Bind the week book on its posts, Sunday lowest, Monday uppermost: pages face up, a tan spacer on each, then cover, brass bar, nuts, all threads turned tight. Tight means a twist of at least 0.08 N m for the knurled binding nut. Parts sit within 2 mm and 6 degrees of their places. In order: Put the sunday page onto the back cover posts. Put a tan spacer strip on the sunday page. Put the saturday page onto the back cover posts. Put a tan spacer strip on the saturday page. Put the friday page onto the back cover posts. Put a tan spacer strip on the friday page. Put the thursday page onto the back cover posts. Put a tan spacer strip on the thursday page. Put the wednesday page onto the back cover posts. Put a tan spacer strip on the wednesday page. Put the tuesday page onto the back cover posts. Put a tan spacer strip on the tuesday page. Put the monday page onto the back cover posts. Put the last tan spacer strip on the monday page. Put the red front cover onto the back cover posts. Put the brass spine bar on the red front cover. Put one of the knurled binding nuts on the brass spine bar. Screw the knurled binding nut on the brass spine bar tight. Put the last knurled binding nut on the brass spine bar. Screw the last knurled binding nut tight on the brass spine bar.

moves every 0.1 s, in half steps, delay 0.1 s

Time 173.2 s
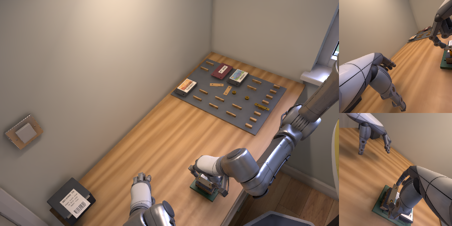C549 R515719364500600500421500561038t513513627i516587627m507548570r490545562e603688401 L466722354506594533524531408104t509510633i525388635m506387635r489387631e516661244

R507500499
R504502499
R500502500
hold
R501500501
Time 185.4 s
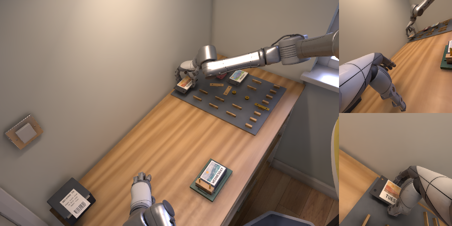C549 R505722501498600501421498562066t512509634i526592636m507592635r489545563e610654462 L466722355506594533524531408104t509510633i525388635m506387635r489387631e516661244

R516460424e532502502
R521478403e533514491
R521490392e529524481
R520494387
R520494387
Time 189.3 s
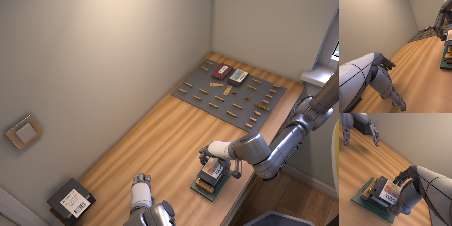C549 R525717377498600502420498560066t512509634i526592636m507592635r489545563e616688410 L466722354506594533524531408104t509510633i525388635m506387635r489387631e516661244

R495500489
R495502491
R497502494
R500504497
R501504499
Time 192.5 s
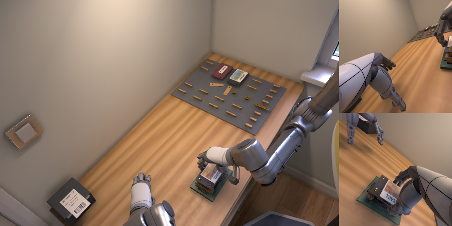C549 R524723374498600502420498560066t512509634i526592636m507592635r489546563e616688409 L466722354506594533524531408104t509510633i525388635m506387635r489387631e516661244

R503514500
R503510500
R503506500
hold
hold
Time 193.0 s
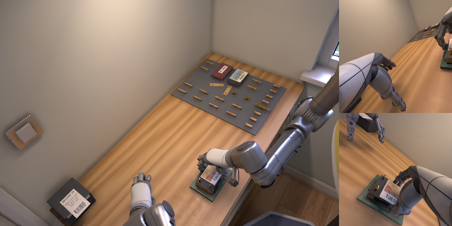C549 R524725374498600502420498560066t512509634i526592636m507592635r489546563e616688409 L466722354506594533524531408104t509510633i525388635m506387635r489387631e516661244

hold
Rt500503500i500499500m500498500
R501496501t500501500i500500501m500499500
R500494500t500499500i500501500m500501500
R501492499
R503488500t500499500i500501500m500501500
R503482500t500499500i500502500m500502500
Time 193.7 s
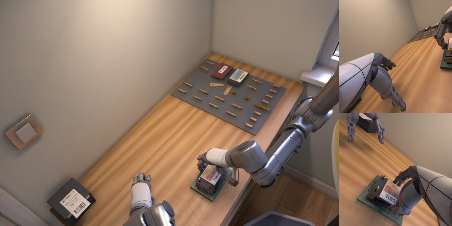C549 R524723374498600502420498560070t512508634i526594636m507593636r489546563e616688409 L466722354506594533524531408104t509510633i525388635m506387635r489387631e516661244

R503470500t500497500i500503500m500503500
R503458500m500503500r500499502e486498505
R501452501r500498505
R501456501r500499506
R503472500r500499505
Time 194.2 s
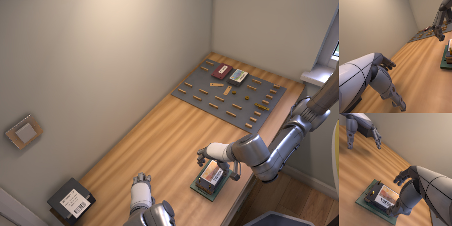C549 R524713374498600501420498560075t511505634i526596636m507597636r489544568e613688409 L466722354506594533524531408104t509510633i525388635m506387635r489387631e516661245

Rr501499504
hold
Rr500500501
hold
Rt500499500i499503500m499494499
Rt499494500i496508500m498476490
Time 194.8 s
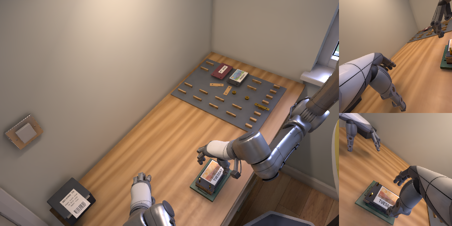C549 R524712374498600502420498560075t511505634i526597636m507595635r489543571e613688409 L466722354506594533524531408104t509510633i525388635m506387635r489387631e516661245

Rt498489500i493512499m498460471
Rt498487499i493512498m500461456
Ri495507499m503477459
Ri497503499m502492476
Rm500499491
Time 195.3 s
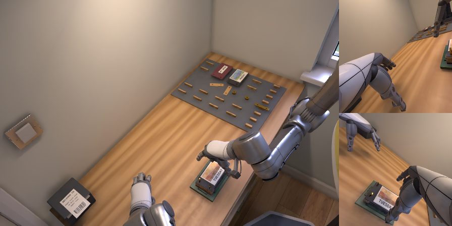C549 R524712374498600502420498560073t509490633i517612634m507547584r489543571e613688409 L466722354506594533524531408104t509510633i525388635m506387635r489387631e516661245

Rm500500497
hold
R501500510499498501500t501506501i500492502
R501500527499496501500t501509501i500488502
R503502550500494500500t502511501i500487501
R504504571500494500500t502511500i500489500e519484561
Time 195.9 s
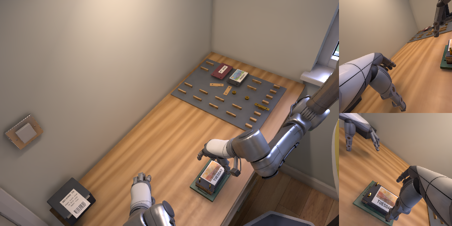C549 R524713380498600501418498558058t510499634i516600636m507547581r489543571e615687414 L466722354506594533524531408104t509510633i525388635m506387635r489387631e516661245

R505504586500492500500t502510500i500491500e525476576
R506504596500490500500t502509500i500491500e533468582
R508506602500488500500t502509500i500490500e540460583
R508506605501490501500t502510500i500490500e542456582
R510504604500490503500t502509500i500490500e542450579
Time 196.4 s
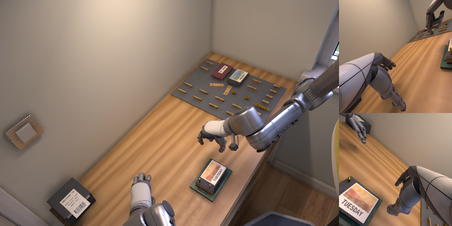C549 R525715406498600501413498550035t513515634i516584636m507547581r489543571e625678435 L466722354506594533524531408104t509510633i525388635m506387635r489387631e516661244

R511504602499490501500t501508500i500490500e542446576
R514506602500488500500t501508500e541442569
R517506602501488501500t501508500i500495499e539440565
R517504602501490501500t500502499i501493498m500500499e537438559
R520504602500490500500t501513497i502483496m500500497r500500498e534438553
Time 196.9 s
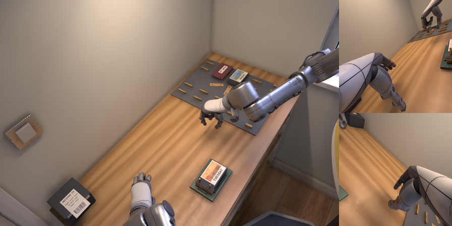C549 R528717432498600501409498541018t514526634i517574635m507547581r489543571e636662454 L466722354506594533524531408104t509510633i525388635m506387635r489387631e516661244

R520504600500490500500t500501500i499500500m500499500r500500501e530436549
R521504601501490501500t500503500i500501500m500500501r500500501e527436546
R523504600501490501500t499497501i498509502
R523504600500490500500i499505501
R524504598500490500500
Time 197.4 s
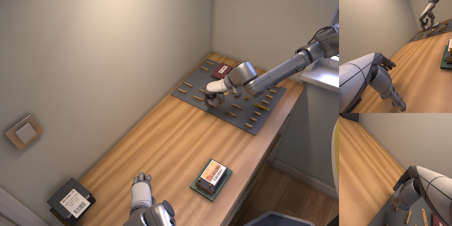C549 R533718459498600500405498532013t515530634i517571635m507547580r489544571e643644466 L466722355506594533524531408104t509510633i525388635m506387635r489387631e516661244

R525502600501490501500
R525504600501488501500
R523504600500488500500
R521504598500490500500
R523504594500490500500
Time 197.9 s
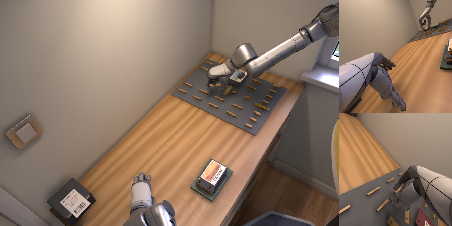C549 R539720487498600500402498521015t515529634i516573635m507547580r489544571e642627474 L467722355506594533524531408104t509510633i525388635m506387635r489387631e516661244

R520504583500492500500
R517504567501494501500
R513508546503496500500
R509512527
R505510511
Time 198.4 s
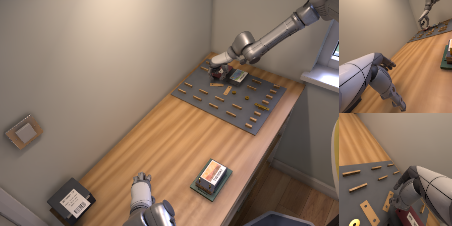C549 R544723507497600500401497515015t515529634i516573635m507547580r489544571e633618479 L466722355506594533524531408104t509510633i525388635m506387635r489387631e516661244

hold
R502500496
hold
hold
hold
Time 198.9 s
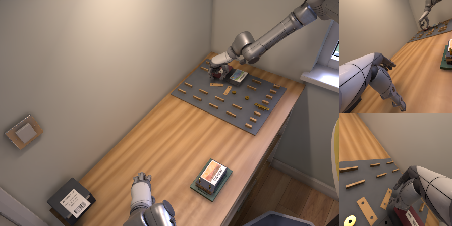C549 R544724507497600500401497515015t515529634i516573635m507547580r489544571e633618479 L466722355506594533524531408104t509510633i525388635m506387635r489387631e516661244

hold
R502498493
hold
R500496494
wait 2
R503506497
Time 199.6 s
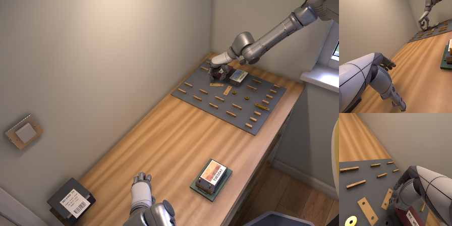C549 R544724507498600500401497515015t515529634i516573635m507547580r489544571e633619479 L466722355506594533524531408104t509510633i525388635m506387635r489387631e516661244

R503516497
R502524496
R500526497
R501522499
R502516496
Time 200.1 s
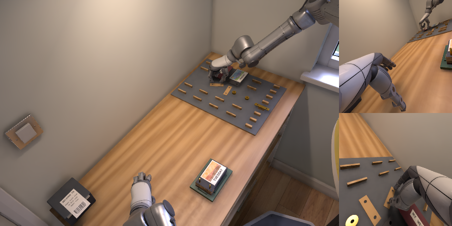C549 R544730507497600500401497515015t515529634i516573635m507547580r489544571e631623478 L466722355506594533524531408104t509510633i525388635m506387635r489387631e516661244

R502510496500500500500
R502504496
R499504493
R495502489
R495502486t500499501
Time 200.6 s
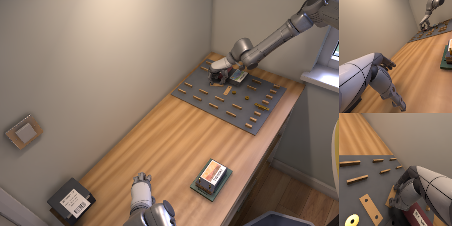C549 R543732506498600500401498515015t515529634i516573635m507547580r489544571e630625477 L467722354506594533524531408104t509510633i525388635m506387635r489387631e516661244

R493502484
hold
hold
R500498494
R502492496
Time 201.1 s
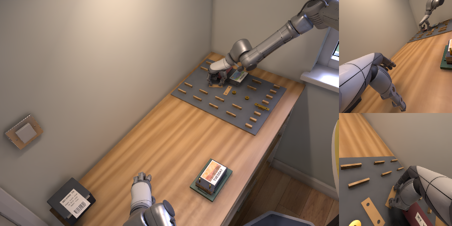C549 R542732504498600500401498515015t515528634i516573635m507547580r489544571e631626477 L467722354506594533524531408104t509510633i525388635m506387635r489387631e516661244

R502480496
R502468496
R504464496
R503466497
R502478496
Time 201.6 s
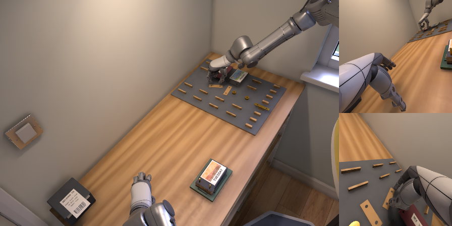C549 R542726504498600500401498515016t515528635i516573635m507547580r489544571e634621478 L467722355506594533524531408104t509510633i525388635m506387635r489387631e516661244

R500490497
hold
hold
hold
Rt499496501i499506502
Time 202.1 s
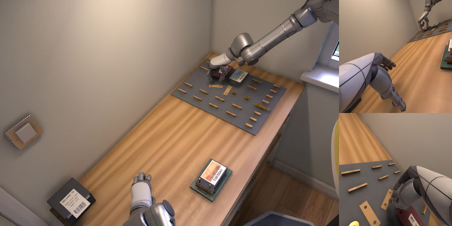C549 R542724504498600500401498515016t515528635i516573635m507547580r489544571e634620478 L466722355506594533524531408104t509510633i525388635m506387635r489387631e516661244

Rt497485502i499519503
Rt496472500i500530500
Rt495469498i501530497
Rt497477496i501520496
Rt498488498
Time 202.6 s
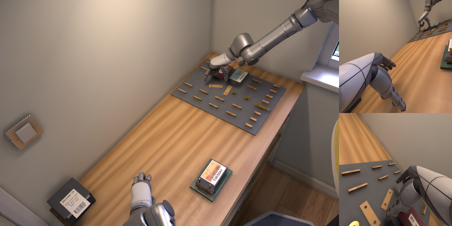C549 R542724504498600500401498515070t509492633i516611635m507547580r489544571e634620478 L466722355506594533524531408104t509510633i525388635m506387635r489387631e516661244

hold
Ri500501500
hold
Rt500502501i500498501
R501500499t501506501i500491502
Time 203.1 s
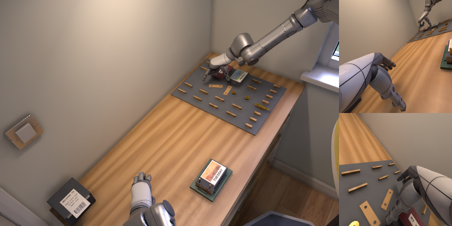C549 R542724504498600500401498515072t509491633i516611635m507547580r489544571e634620478 L466722355506594533524531408104t509510633i525388635m506387635r489387631e516661244

R501506499499504496500t501509501i500488501
R501506499t502510500i500489500
Rt501507500i500491499
R503498497501500499500i500491496
Rt501502499i500495498
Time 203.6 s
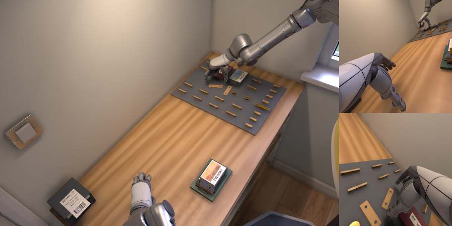C549 R542726505500600500401500517051t511502634i516592633m507547580r489544571e632621478 L466722355506594533524531408104t509510633i525388635m506387635r489387631e516661244

Rt501506499i500497496
Rt502509496i500499498
Rt500506500i500493499r500500499
Rt500501499i499500500r501500500
Rt500502499i500499500
Rt501502497i500503500
Rr499500500
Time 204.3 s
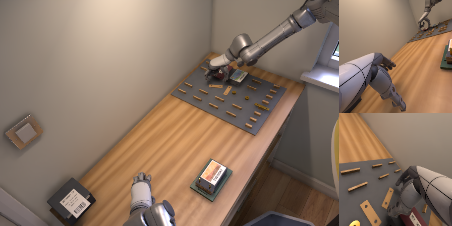C549 R542726505500600500401500517040t513512630i516589631m507547580r490544571e632621478 L466722355506594533524531408104t509510633i525388635m506387635r489387631e516661244

Rr499500500
hold
R503508497
R503518497
R501524499
R500526497
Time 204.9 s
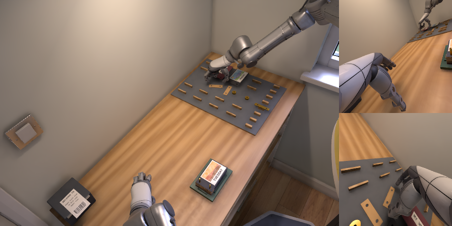C549 R542729505500600500401500517040t513512630i516590631m507547580r489543571e631623478 L466722355506594533524531408104t509510633i525388635m506387635r489387631e516661244

R502524496
R502516496
R502510496
R501504499
hold
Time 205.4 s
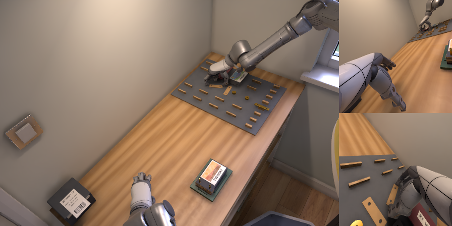C549 R542734504500600500401500517040t513512630i516590631m507547580r489543571e630627477 L467722354506594533524531408104t509510633i525388635m506387635r489387631e516661244

Rt500499500
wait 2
R503502497i500501500
Rt500500499i500500499
Rt501504496i500497496
Rt501505495i500495495
Rt501505495i500495495
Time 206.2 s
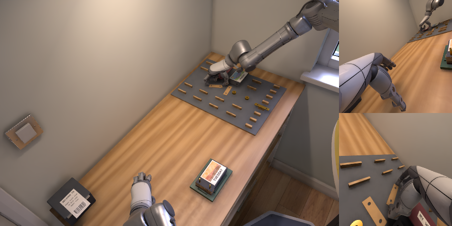C549 R542734505500600500401500517037t513514626i516588627m507547580r489543571e630627477 L466722355506594533524531408104t509510633i525388635m506387635r489387631e516661244

Rt500502499i500498500
Rt500503502i501493501m500500499r500500499
Rt500505502i501491500m500500496r500500497
Rt500506501
Rt500508500m500500497r500500497
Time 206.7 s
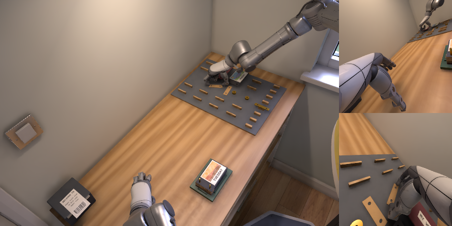C549 R542734505500600500401500517037t513513627i517587627m507547578r489544569e630627477 L466722354506594533524531408104t509510633i525388635m506387635r489387631e516661244

Rt500508499i500494499m500500497r500500497
Rt500507499m500500497r500500497
hold
R500496497m500500497r500501497
R500492497
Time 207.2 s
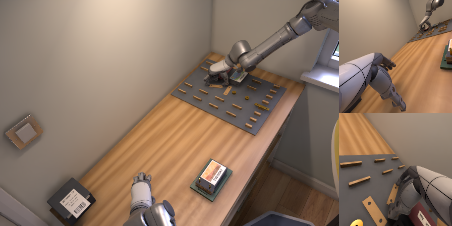C549 R542734505500600500401500517037t513514627i516587627m507547573r489544565e630627477 L466722355506594533524531408104t509510633i525388635m506387635r489387631e516661244

R501486499m500500497r500501498
R503482497
R502478496m500501498r500501499
R502478496
R502484496
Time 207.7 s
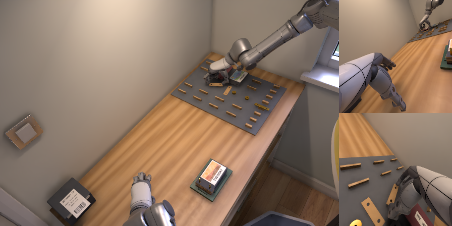C549 R542730505500600500401500517037t513514627i516587627m507548570r489545562e631624478 L466722355506594533524531408104t509510633i525388635m506387635r489387631e516661244

hold
hold
R501490499
R502478496
R500466492
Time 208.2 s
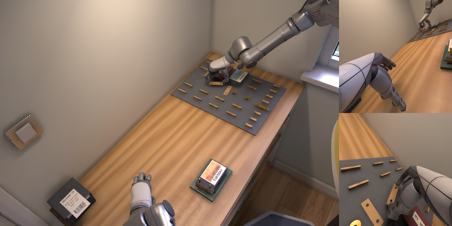C549 R542727505500600500401500517037t513514627i516587627m507548569r489546562e632622478 L466722355506594533524531408104t509510633i525388635m506387635r489387631e516661244

R500460486
R497456467500502500500
R487456443500506500500
R482470420500508500500e526528487
R479484402500510500500e519544482
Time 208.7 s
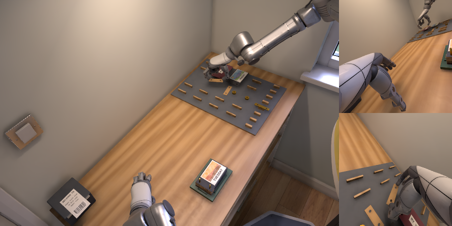C549 R540717493500600500402500521037t513514627i516587627m507548569r489546562e639622477 L467722354506594533524531408104t509510633i525388635m506387635r489387631e516661244

R476492393500510500500
R475494392499510501500t500507499
R475492392499510501500
R475492392500510500500
R476494390500510500500
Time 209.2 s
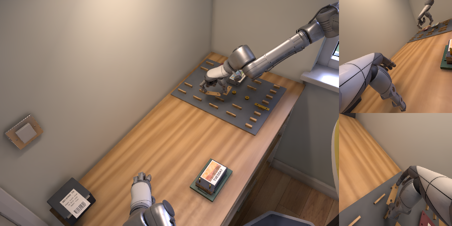C549 R533715465500600500405500530037t513514627i516587627m507548569r489546562e641638470 L466722355506594533524531408104t509510633i525388635m506387635r489387631e516661244

R475494392500510500500
R475494392500510500500t500507499e463568464
R476494390500512500500t500507499e456568459
R478492392500512500500t500507499
R478492392500510500500t500507499
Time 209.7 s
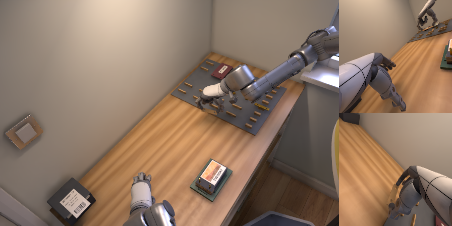C549 R526714436500600500409500541037t513514627i516587627m507548569r489546562e632658459 L466722355506594533524531408104t509510633i525388635m506387635r489387631e516661244

R479492390500510500500t500507499
R483494389499510499500t500507499e444562438
R485494391500510500500t500507499e441556435
R488494391500510500500t500507499e443554428
R490494391500510500500t500507499e444552421
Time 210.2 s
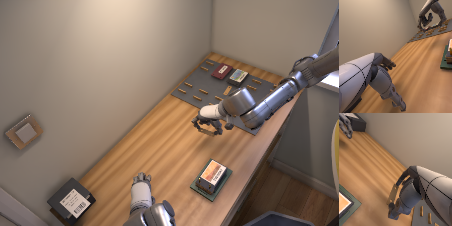C549 R521713409499600500413499549037t513514627i516587627m507548569r489546562e618674441 L466722354506594533524531408104t509510633i525388635m506387635r489387631e516661244

R495494389499510499500t500507499e446546416
R496494391499510499500t500507499e449540414
R499494394500510500500t500507499e453534412
R500498404500510500500t500507499e461526418
R500500415500508500500t500507498e467518427
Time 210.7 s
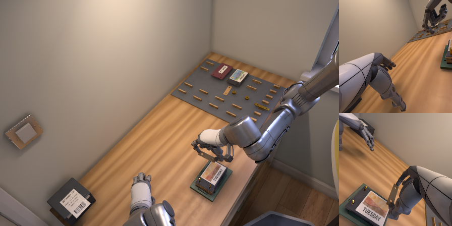C549 R519711380500600500418500557037t513514627i516587627m507548569r489546562e606685417 L466722354506594533524531408104t509510633i525388635m506387635r489387631e516661244

R498510436t500507498e475512447
R496518457500502500500t500507499e484508466
R495520477t500507499
R495516489t500507499
R497512494t500508499
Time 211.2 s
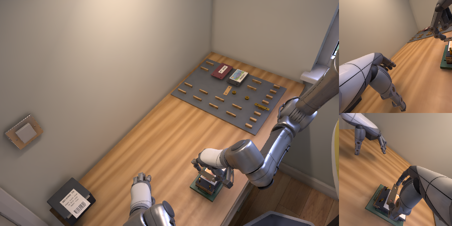C549 R518715367500600500420500560038t513514626i516587627m507548569r489546562e602687408 L466722354506594533524531408104t509510633i525388635m506387635r489387631e516661244

R500508497t500508499
Rt500507499
Rt500507499
Rt500507499
Rt500507499
Rt500507499
Rt500507499
R503498503t500507499
R504500504t499507499
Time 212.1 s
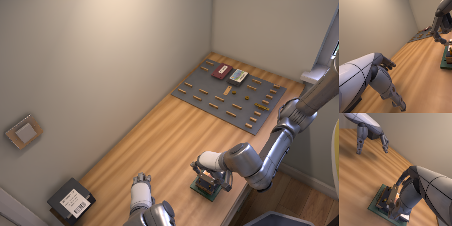C549 R517717366500600500420500560038t513514626i516587627m507548569r489546562e602687408 L466722354506594533524531408104t509510633i525388635m506387635r489387631e516661244

Rt499507499
R503498503t499507499
Rt499507499
Rt499507499
R501500499t499507499
R497500494t499507499
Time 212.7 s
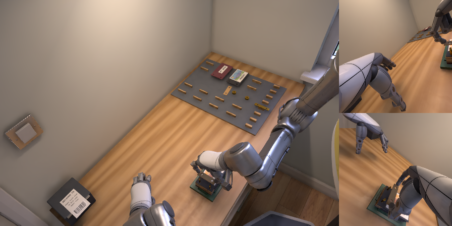C549 R517717367500600500420500560038t513514626i516587627m507548569r489546562e602687408 L466722354506594533524531408104t509510633i525388635m506387635r489387631e516661244

R496500490t499507499
R495502489t499507499
R495502489t499507499
R497502491t499507499
R499502496t499507499
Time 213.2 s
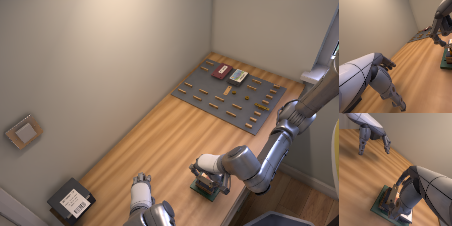C549 R516718364500600500420500560038t513514626i516587627m507548569r489546562e600687406 L466722354506594533524531408104t509510633i525388635m506387635r489387631e516661244

R501504499t499507499
R503504500t499507499
R503502500t499507499
R500500500t499507499
R500500503t499507499
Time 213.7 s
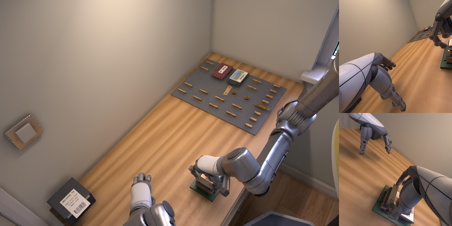C549 R515719363500600500420500560038t513514626i516587627m507548569r489546562e600687405 L466722354506594533524531408104t509510633i525388635m506387635r489387631e516661244

R503500503t499507499
Rt499507499
R506500500t499507499
R503502500t499507499
Rt499507499
